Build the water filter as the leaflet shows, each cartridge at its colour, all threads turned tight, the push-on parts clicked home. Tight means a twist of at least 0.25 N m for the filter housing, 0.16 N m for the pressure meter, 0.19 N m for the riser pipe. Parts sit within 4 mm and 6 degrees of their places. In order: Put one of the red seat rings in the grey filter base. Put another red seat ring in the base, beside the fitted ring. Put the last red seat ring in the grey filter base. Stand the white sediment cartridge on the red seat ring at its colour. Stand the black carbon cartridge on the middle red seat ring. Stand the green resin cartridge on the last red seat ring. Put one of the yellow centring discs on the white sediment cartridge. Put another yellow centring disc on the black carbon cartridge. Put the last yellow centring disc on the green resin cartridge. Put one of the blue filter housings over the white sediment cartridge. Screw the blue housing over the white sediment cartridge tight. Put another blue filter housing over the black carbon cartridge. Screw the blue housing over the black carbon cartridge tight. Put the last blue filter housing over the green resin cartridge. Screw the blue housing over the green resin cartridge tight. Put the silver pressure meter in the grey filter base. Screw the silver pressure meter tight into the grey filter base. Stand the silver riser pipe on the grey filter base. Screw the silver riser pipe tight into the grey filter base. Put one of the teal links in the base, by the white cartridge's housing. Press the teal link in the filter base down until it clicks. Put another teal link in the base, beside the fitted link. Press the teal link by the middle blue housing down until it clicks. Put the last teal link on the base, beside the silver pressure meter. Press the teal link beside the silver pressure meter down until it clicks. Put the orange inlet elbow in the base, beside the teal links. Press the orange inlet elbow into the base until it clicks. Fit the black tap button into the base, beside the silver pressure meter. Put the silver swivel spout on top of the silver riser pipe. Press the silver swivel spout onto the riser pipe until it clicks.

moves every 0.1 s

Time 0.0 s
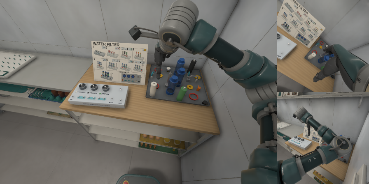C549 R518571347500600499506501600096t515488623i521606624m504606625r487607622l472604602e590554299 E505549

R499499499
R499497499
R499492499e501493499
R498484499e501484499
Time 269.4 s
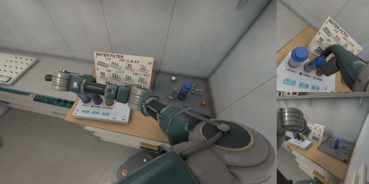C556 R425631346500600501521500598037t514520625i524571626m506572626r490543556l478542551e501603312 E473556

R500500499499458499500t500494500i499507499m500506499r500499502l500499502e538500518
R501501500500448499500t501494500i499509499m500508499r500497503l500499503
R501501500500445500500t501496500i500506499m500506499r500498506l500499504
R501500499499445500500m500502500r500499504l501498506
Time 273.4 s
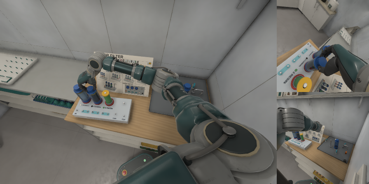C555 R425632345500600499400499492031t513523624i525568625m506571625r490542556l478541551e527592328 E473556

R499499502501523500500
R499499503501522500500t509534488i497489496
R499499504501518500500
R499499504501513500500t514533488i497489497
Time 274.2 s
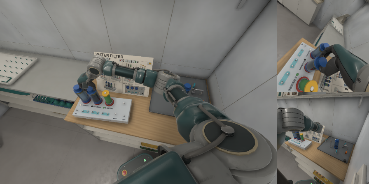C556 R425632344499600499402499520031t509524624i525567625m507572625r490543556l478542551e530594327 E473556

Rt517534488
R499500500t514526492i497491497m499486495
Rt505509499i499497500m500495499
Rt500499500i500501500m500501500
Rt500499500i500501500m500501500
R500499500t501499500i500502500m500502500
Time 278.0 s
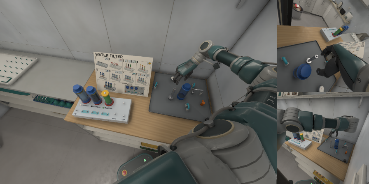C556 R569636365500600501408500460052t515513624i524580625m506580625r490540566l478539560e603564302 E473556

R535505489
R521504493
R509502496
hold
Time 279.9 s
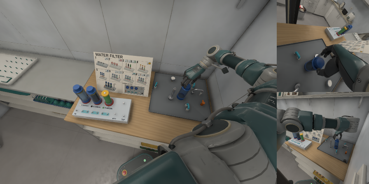C556 R580643363500600500409500459052t515513624i524580625m506580625r490540566l478539560e603565301 E473556

R500511498
R500506498
hold
hold
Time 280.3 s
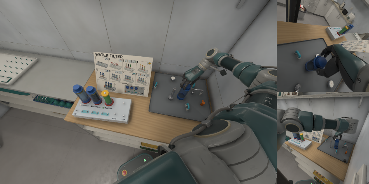C556 R580646363500600500409500458052t515513624i524580625m506580625r490540566l478539560e602567301 E473556

hold
Rt500505500i500495500m500494500
Rt500511500i500489500m500489500
Rt500512500i500488500m500488500
Rt500510500i499490500m500495500
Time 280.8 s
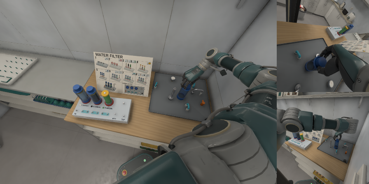C556 R580646363500600500409500458035t515521624i524571625m506572626r490540566l478539560e602567301 E473556

Rt500498500i499501500m500499499
Rt501507498i499498499m500495498r500500499l500500499
Rt502516496i499494498m500491497r500500497l501500497
R499498499t502523494i499490497m500488496
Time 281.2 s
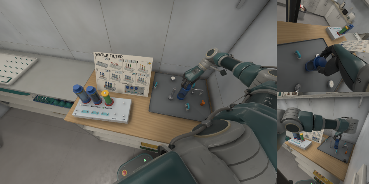C556 R580646363500600500409500458034t515522624i524570625m506571625r490540565l479539559e602567301 E473556

R499490498i499490498r500500497
R499479498500499500500i499489498m500487496r500500497l501500498
R500464498500495500500l501500498
R499452498500491500500m500488496r500500497l500500498
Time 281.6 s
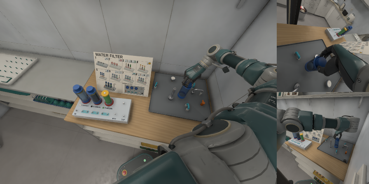C556 R580639363500600500410500456032t515522624i524569625m506570625r490540561l479539556e603564301 E473556

R498444498500487500500t501522494r500500497l500500498
R495444497500485500500
R485449495500484500500r500501497l500501498
R474457493500484500500
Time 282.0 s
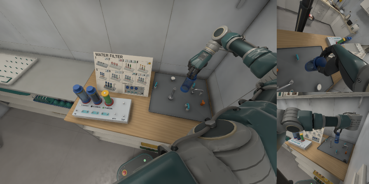C556 R579619363500600501419500442032t515522624i524569625m506570625r490540559l479539554e604559301 E473556

R468467491499484500500
R466476491499485500500r499501499l500501499
R461483490499485500500e490508512
R455485488500483500500e487511515
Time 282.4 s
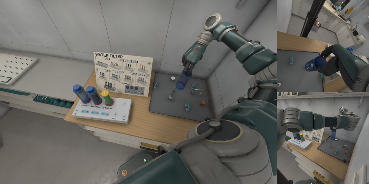C556 R564606360500600500436500423032t515522624i524569625m506570625r490541557l478541552e601561304 E473556

R449486486500480500500r500502499l500501499e482513520
R445488486500478500500e479508523
R443491486500478500500e477501525
R443493486500478500500e475496526
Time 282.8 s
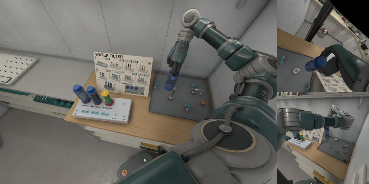C556 R543602355500600501461501408032t515522624i524569625m506570625r490543556l478542551e593564313 E473556

R443495485499479501500e472498526
R443495486499480501500e468497527
R442497487500481500500e463497528
R442497488500481500500e460495527
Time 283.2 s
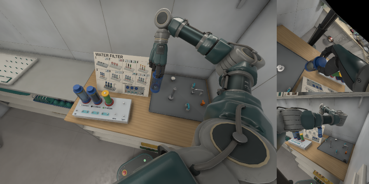C556 R521600349500600500488500401032t515522624i524569625m506570625r490543556l478542551e581563324 E473556

R442498490500483501500e454497527
R442497492500484501500e452496524
R442498494500487501500e450489522
R441497495500490500500e449480519
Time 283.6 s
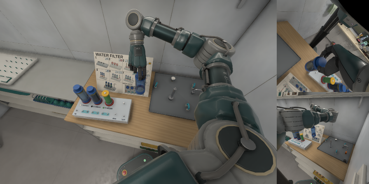C556 R501599346500600500509500400032t515522624i524569625m506570625r490543556l478542551e562560333 E473556

R441497495500495500500e451473515
R441497495e451474512
R442497496e449483508
R443497496e447493504
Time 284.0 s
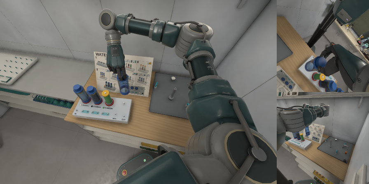C556 R475599345501600500516500401032t515522624i524569625m506570625r490543556l478542551e541551338 E473556

R443498495e445499500
R445498495e445501497
R452498495501500501500e451499495
R462499496
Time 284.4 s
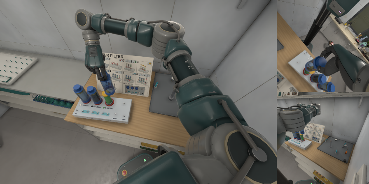C556 R453598343501600500516499401032t515522624i524569625m506570625r490543556l478542551e520550337 E473556

R478503497
R490506498
R498505498
hold
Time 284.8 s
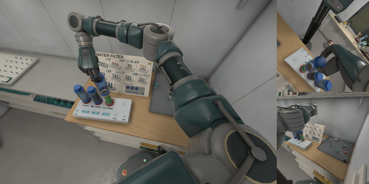C556 R447600343500600500515500401032t515522624i524569625m506570625r490543556l478542551e514552336 E473556

hold
hold
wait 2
R500499499
hold
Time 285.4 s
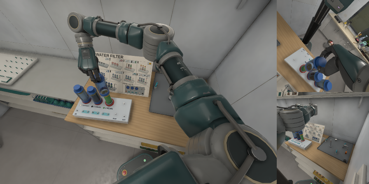C556 R447600342500600500515500401032t515522624i524569625m506570625r490543556l478542551e514552336 E473556

hold
hold
R500506499
R501514501
R501524501
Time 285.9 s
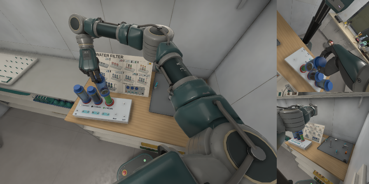C556 R447603343500600500516500401032t515522624i524569625m506570625r490543556l478542551e514553336 E473556

R500528500
R500529498
R500527498e495511499
R500525498
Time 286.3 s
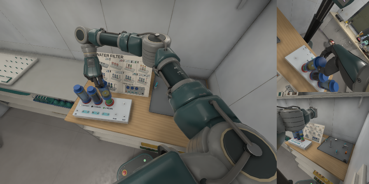C556 R447614343500600500515500401032t515522624i524569625m506570625r490543556l478542551e514559335 E473556

R500523498
R500522498
R500520498
R500518498
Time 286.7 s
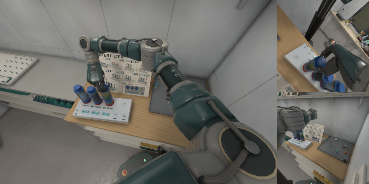C556 R447623343500600500515500401032t515522624i524569625m506570625r490543556l478542551e513563335 E473556

R500514498
R500508498
R500503498
hold
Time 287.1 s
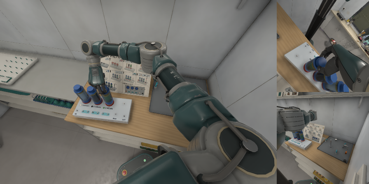C556 R448628343500600500515500401032t515522624i524569625m506570625r490543556l478542551e512565334 E473556

hold
R500499499
R500500499
R500501499
R499503498
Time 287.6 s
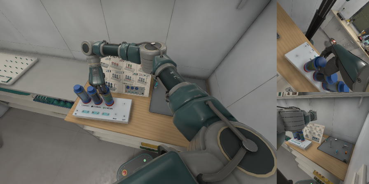C556 R448628343500600500515500401032t515522624i524569625m506570625r490543556l478542551e512566334 E473556

R499504498
R500504498
R500503498
R500503498
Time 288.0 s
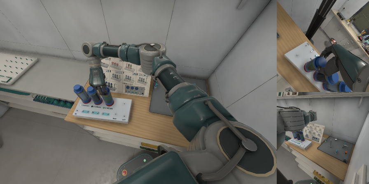C556 R447630343499600500515500401032t514522624i524568625m506571625r490543556l478542551e512566334 E473556

R500504498
R501499498
hold
hold
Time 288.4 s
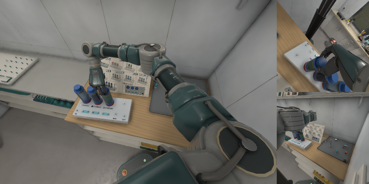C556 R447630343499600500515500401032t514522624i524568625m506571625r490543556l478542551e512567334 E473556

hold
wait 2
R501500498500520500500t503521495i499492498m500489497
R500500498500541500500
R500501498500554500500t502519496i498493498m500491498e548505508
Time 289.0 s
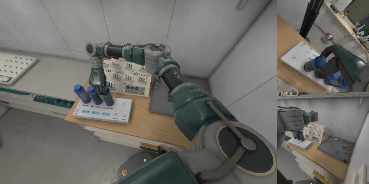C556 R447630343500600500490500401032t514522624i525568625m506571626r490543556l478542551e519568335 E473556

R499501499500555500500t503518496
R498501499500555500500m500490497
R498501499500555501500t504516496e549497500
R498501500501552501500t503516496
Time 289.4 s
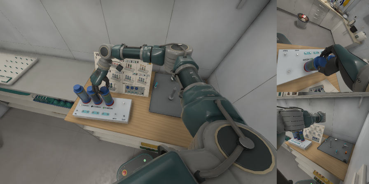C555 R446630343501600500425501434032t515523624i524569625m506571626r490543556l478542551e538568337 E473556

R498500500501548501500t502516496e531481500
R498500500501543501500
R498500500500538501500e513475501
R498500500500535501500
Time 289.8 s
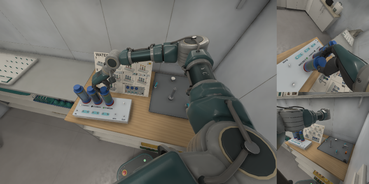C555 R446630343501600500401501489032t516522624i524569625m506571626r490543556l478542551e547560338 E473556

R498500500500534500500e501483501
R498500500501534500500t499516496i499493498m500492497
R498500500501535500500
R498500500501538501500
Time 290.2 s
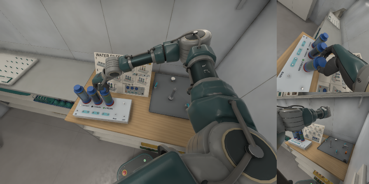C555 R445631343501600500404501529033t516522624i524568625m506570625r490543556l478542551e547557338 E473556

R499500500500544501500e487515501
R499500501500551500500
R498500501501555500500
R499499500501555500500e458516499
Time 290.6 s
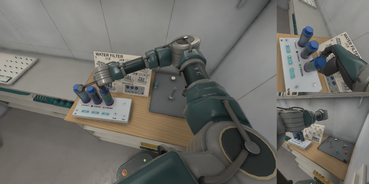C555 R445630343500600499440501580033t515522624i524568625m506570625r490543556l478542551e539563338 E473556

R499500500501555500500
R500500500500555499500e451515494
R500500499500555499500
R501500498500549499500e460508492
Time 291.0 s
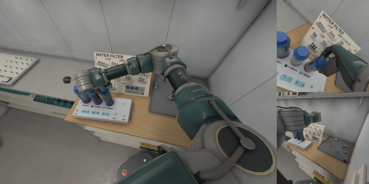C555 R445630344499600499520501598033t513521624i524567625m506570625r490543556l478542551e522570336 E473556

R501499497500530499500t504518496i499495499m500492498
R501499497500512499500
hold
hold
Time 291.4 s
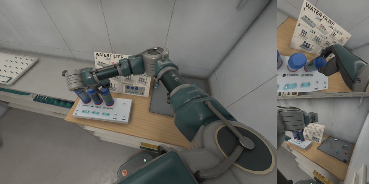C556 R446630344499600500546501589033t515522624i525569625m506571626r490543556l478542551e516570334 E473556

Rt502515497e497497500
R499500498t501507499i499497499m500496499e498493501
Rt499500500i499500500m500501500e496492501
R500500498500496500500t500499500i500501500e500491502
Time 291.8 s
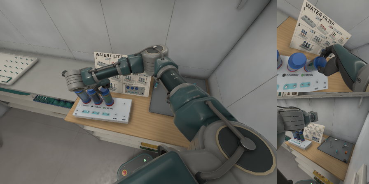C556 R446631343500600500545500589034t515522624i524570625m506572626r490543556l478542551e515568334 E473556

R500500499500479500500t500498500i500501500m500502500e513488505
R500500499500460500500t500497500i500502500m500502500
R501499498500448500500t499496500i500504500m500504500
R501499498500446500500t500493500i500508500m500506500r500498504l501498502
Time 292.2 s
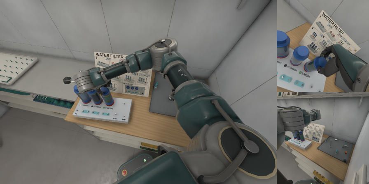C556 R446631343500600499502501600040t515519624i524572625m506575626r490543556l478542551e525563337 E473556

R500499499501445500500t500495500l500499503
R499499499500445500500i499504500r500498507l501498506
R499499498500445500500r500500504l500499503e539486499
R499499499500446501500r500500502l501498503
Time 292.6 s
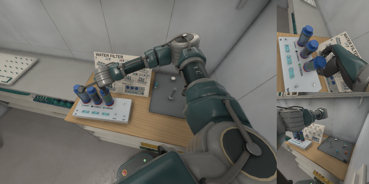C556 R446631343501600499433501574050t515514624i524579625m506580626r490541562l478540556e541559338 E473556

R500499499500453501500r500500502l501499503
R500499499500461501500e509481500
R499498498500466501500r500500502
R499498499500477501500r500500502
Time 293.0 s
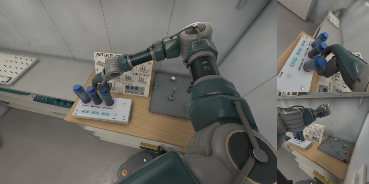C556 R446631343501600500405501530051t515514624i524579625m506580626r490541564l479539559e546551338 E473556

R499498500500489501500l500500501
Rr500499501
hold
hold
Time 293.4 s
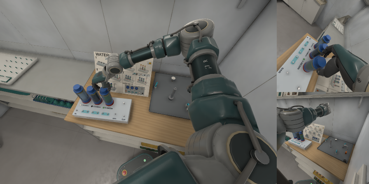C556 R446630343500600500401500515051t515514624i524579625m506580626r490540566l479539560e546550338 E473556

R499500497t500504500i500496500m500495499
R500500496t500510500i500491500m500490499
Rt500512500i500488500m500487499
Rt500511500i500490500m500490500
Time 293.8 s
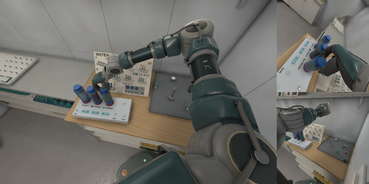C556 R446630343500600500401500515036t515521624i524571625m506571625r490540566l479539560e546550338 E473556

R499499498500501500500t501502500i500501500m500500499
R500500498500503500500t501509498i499499499m500498498r500500498l500501498
R500501498500514499500t502515496i499496498m500495497r500500497l501500497
R499500499500527500500i499494498r500500497l501500497
